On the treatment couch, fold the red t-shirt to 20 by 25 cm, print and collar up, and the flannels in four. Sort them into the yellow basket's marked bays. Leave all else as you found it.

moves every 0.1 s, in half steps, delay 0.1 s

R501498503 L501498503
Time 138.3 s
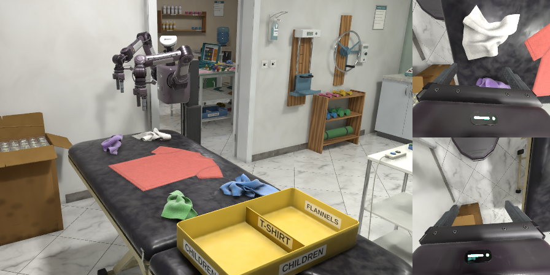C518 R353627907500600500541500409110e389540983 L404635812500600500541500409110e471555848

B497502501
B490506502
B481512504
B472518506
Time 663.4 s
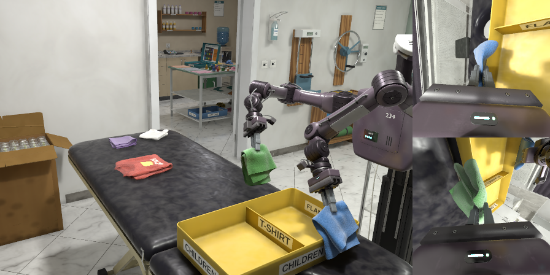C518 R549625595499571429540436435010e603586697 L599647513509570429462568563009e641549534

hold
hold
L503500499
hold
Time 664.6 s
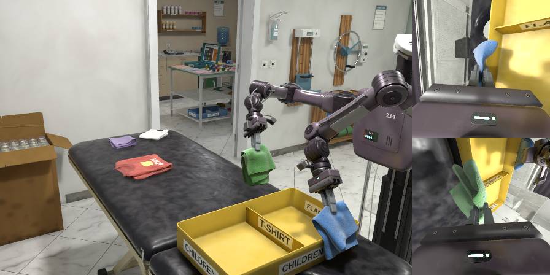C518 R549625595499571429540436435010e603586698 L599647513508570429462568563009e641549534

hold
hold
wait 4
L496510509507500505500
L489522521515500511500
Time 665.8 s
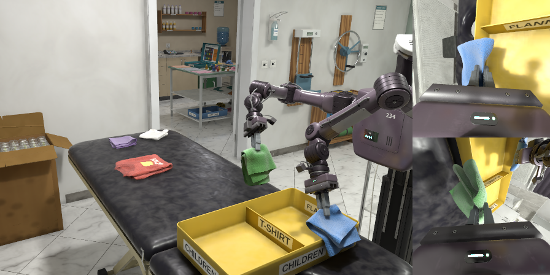C518 R549625595499571429540436435010e603586698 L595655519501579439456555571009e641551529

L485548530507502505500
L486550529507500505500
L486550529507500505500
L486546529505500504500e482552507
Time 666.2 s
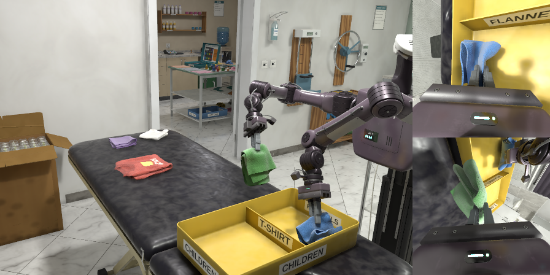C518 R549625595499571429540436435010e603586698 L591666526498583444454549574009e637559531

L489534521505500504500e485544504
L494524515e491528507
L497512507
L502504501502500501500
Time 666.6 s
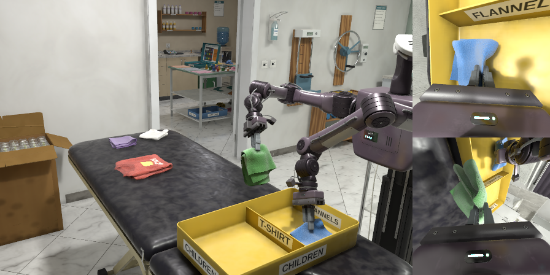C518 R549625595499571429540436435010e603586697 L588674531496584446453546575009e634567533

L503498499
hold
hold
hold
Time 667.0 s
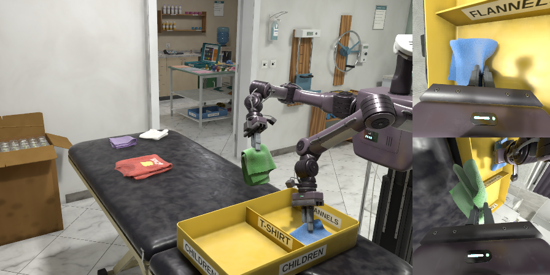C518 R549625595499571429540436435010e603586697 L588675531496585447453545576009e634568533

hold
L503496499
hold
hold
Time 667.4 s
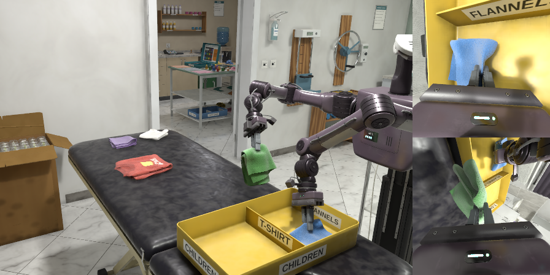C518 R549625595499571429540436435010e603586697 L588674531496585447453545576009e634567533

hold
L498506510506500502500
L491512520510500507500
L494508515
hold
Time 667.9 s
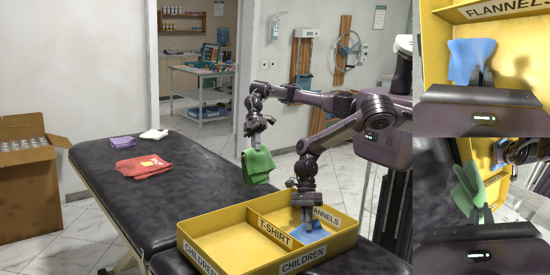C518 R549625595499571429540436435010e603586697 L587676534495586450452542577009e634568532

hold
hold
L504498500502500501523
hold
hold
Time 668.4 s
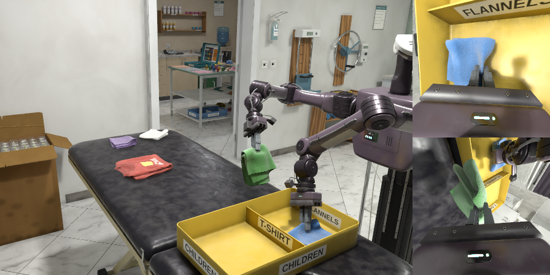C518 R549625595499571429540436435010e603586697 L586676534494587450452541578009e634568532

L502500501
hold
hold
hold
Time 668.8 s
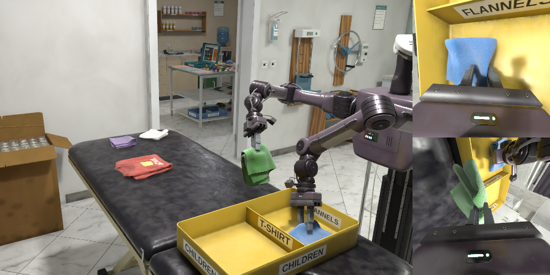C518 R549625595499571429540436435010e603586697 L586676534494587451452540578032e634568532

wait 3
L503480512498502499500
L505460524
L509438524503500503500
L518424514510500507500
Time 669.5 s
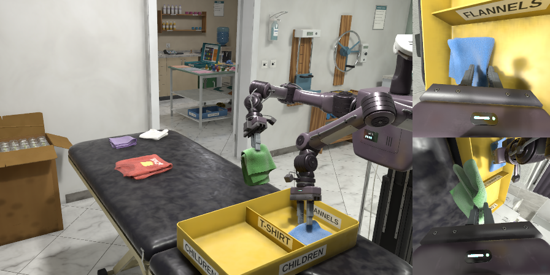C518 R549625595499571429540436435010e603586697 L587671538493587451453541578032e634566533

L520420500519500511500
L520424485526500516500
L519434467526500516500
L519442451522500514500
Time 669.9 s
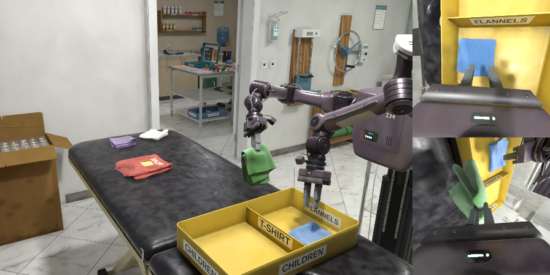C518 R549625595499571429540436435010e603586697 L590654537485592464450524583032e643553519

L521450437518500510500e574472414
L523456425516500509500e581480417
L528462419516498509500e589492414
L531468418518500510500e596502419
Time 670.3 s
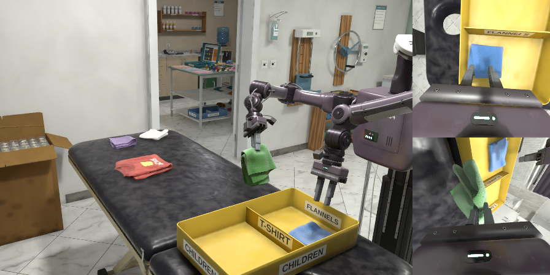C518 R549625595499571429540435435010e603587698 L594643522477595477448508585032e661546498

L532474420517500512500
L533476427519500512500
L535478428519500512500
L535480428520502513500
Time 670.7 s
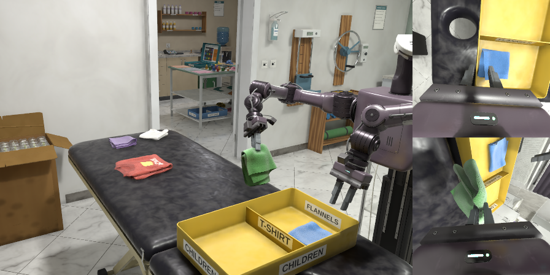C518 R549625595499571429540436435010e603586698 L601637505468594491448491585032e684548481

L537480429520502513500e609562453
L540482428520502513500e605570464
L540488432518502514500e591574476
L537490440516502513500e577566487
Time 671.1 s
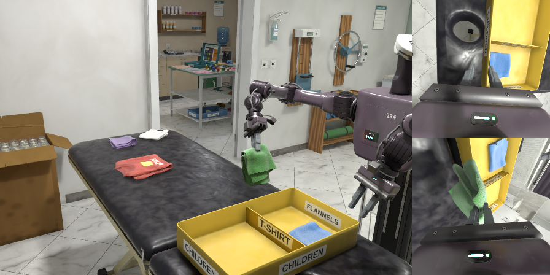C518 R549625595499571429540436435010e603587698 L609634490459591506452473583032e708561471

L529494452515502511500
R502498501 L521496466512502507500
L512498481
hold
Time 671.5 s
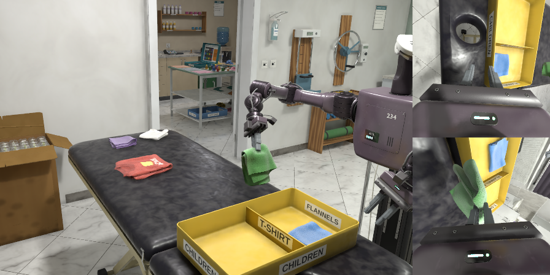C518 R550625595499571430540436435010e603587697 L615633480452586515456461581032e722573470

hold
hold
hold
hold
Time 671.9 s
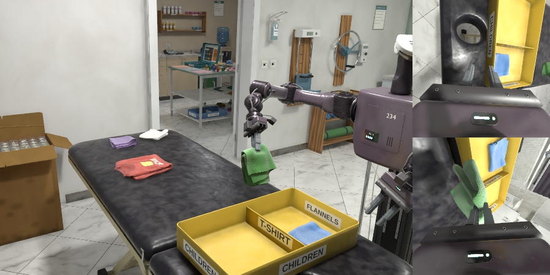C518 R549625595499571429540436435010e603587697 L615633480452587515455461581032e723573470

L504498502
L503498503
hold
hold
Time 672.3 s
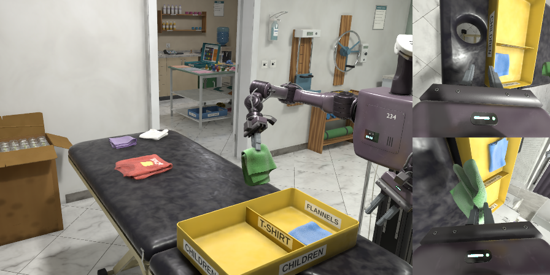C518 R549625595499571429540436435010e603587697 L615633480452587515455462581032e723573470

hold
hold
hold
hold
hold
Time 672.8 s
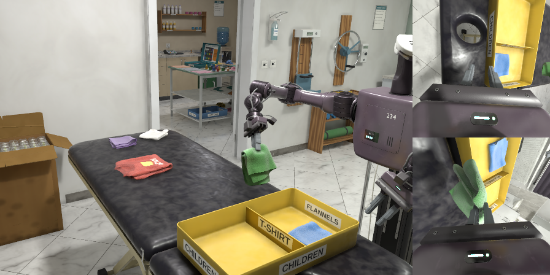C518 R549625595499571429540436435010e603587697 L615633480452587515455462581032e723573470

R510494487 L504496495
R519488471 L508496491502500501500
R527484453 L511494485503500503500
R533482443 L512494481503500503500
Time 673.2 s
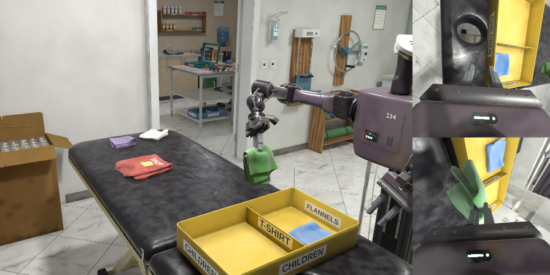C518 R552623591499571430540436435010e601587697 L616632479452586516456461581032e724574470

R537480440 L513494480504500502500
R536480441 L512494481
R534484441 L511494485502500501500
R534486441 L511494485502500501500
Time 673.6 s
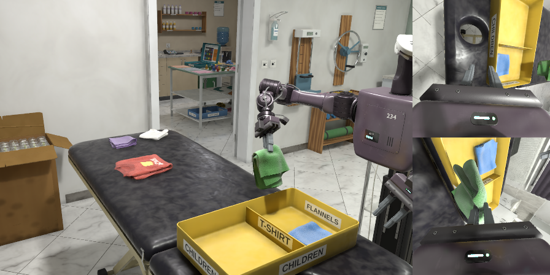C518 R559620577499571430540436435010e596587691 L618631474451585518456458580032e726576470

R536490441e469494465 L510494487502500501500
R538494442 L509494489503500503500
R538496442 L510494487
R538498442501498498500 L510494487502500501500
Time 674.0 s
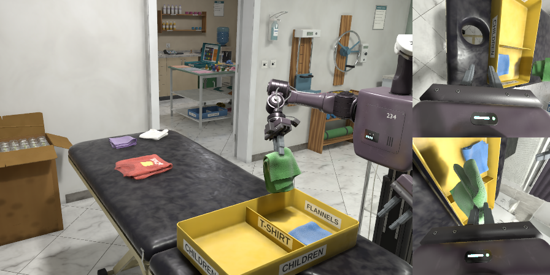C518 R567618564499571430540436435010e590586683 L620630471450584519457456579032e728577471

R536498441 L509494489
R536498441 L507494490502500501500
R539498440498498499500 L507494490
R541498441e475492441 L508494491502500501500
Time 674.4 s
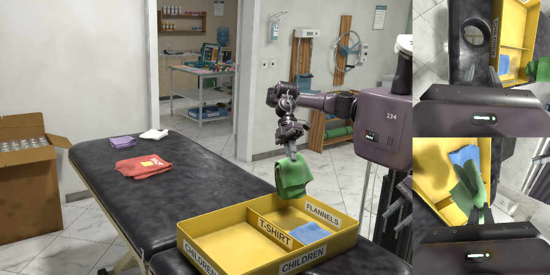C518 R575618550501572430540436435010e583586672 L621629468449584521457455578032e729578471

R540498443 L508494491502500501500e503498499
R540498443501498498500e481490437 L508496491
R540500443e484490436 L508496491502500501500
R538494442 L506490492e503496499
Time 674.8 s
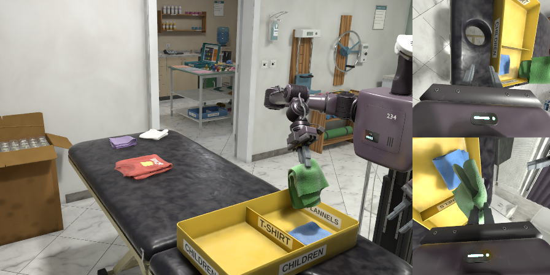C518 R583618536502572430540436435010e578585659 L623629465449583522457454578032e730579471

R539498445 L507496494502500501500
R539498445499498497500 L506496496
R539500445 L505498498
R537498444 L503496497
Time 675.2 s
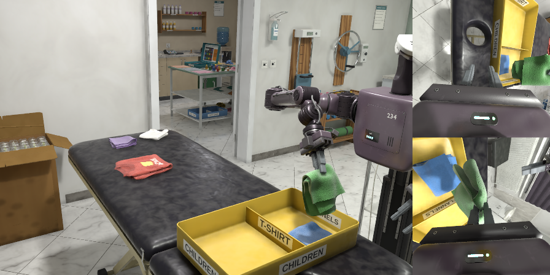C518 R592618523504572431540435435010e576582645 L624628463448583523457452577032e731579471

R537498444e503508427
R538498442500498500500e506516424 L504496502
R541502441e511522418
R542506438e515522419 L501498503
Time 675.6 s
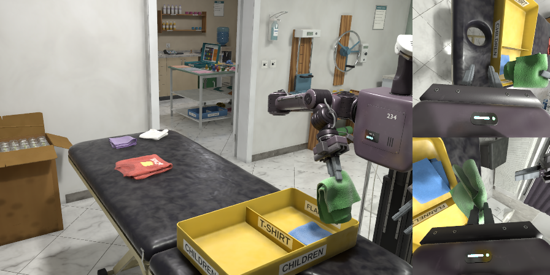C518 R600618510505572431541436435010e576583629 L625628462448583523458452577032e731579471

R541514441e519528425 Le496494498
R535522450e519534441 L501500503502500501500
R520536474498500499500
R505548498496500498500
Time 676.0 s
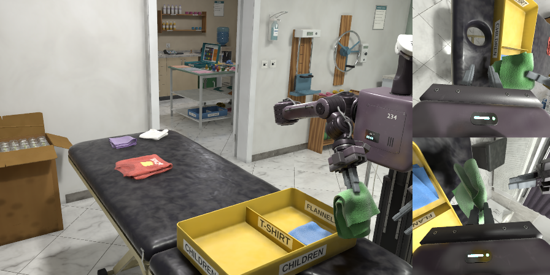C518 R608623497505572431541436435010e580589613 L625628462448582523458452577032e731579471

R494558515
R488562523496500498500
R483554534
R476544546e491524551
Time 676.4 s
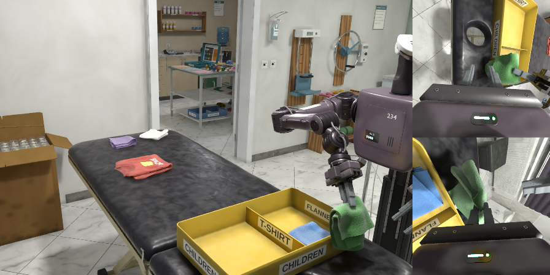C518 R606636500505571430539434436010e580598617 L624628462448582523458452577032e731579471

R470538555e490516559
R468536558
R469540556502500501500
R469542552506500502500
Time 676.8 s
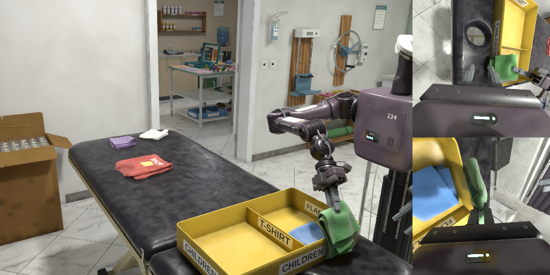C518 R599645511505571430540434436010e578603630 L624628462448582523458452577032e731579471

R473546547507500505500
R474550545510500507500
R474554545512500507500 L503498503
R477554544512500507500e501502518
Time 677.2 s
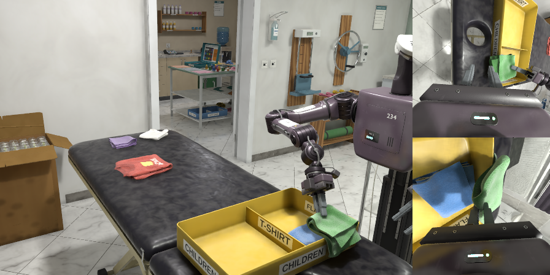C518 R593656521502576435542440432010e578606640 L624628462448582523458452577032e731579471

R479550539512500507500e501502513
R481544535514500508500e500500504
R485538530512500507500
R488526523510500507500
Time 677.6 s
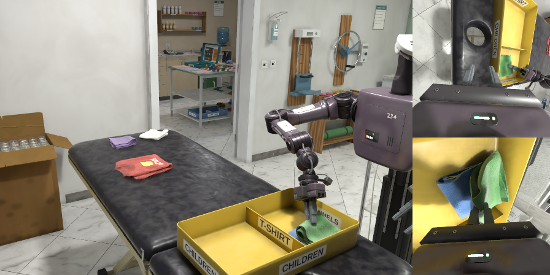C518 R589667529498581442545449427010e578607643 L625628462448582523458452577032e731579471

R494514515
hold
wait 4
R499498502 L500496504
R498498504
